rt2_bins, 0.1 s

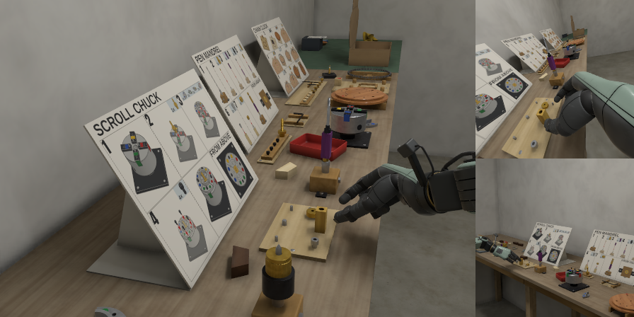R 570 -136 62, 75 -25 -62, -32 -95 0, 27, tips 19 28 149, 19 96 150, 8 52 90, -14 49 80. Base. Camera 768 598 468, -1 -92 -38, -100 2 -2

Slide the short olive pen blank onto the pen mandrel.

0 128 128 128 128 128 128 211 128 129 128 128 125 128 128 128 128 128 128 128 128 128 128
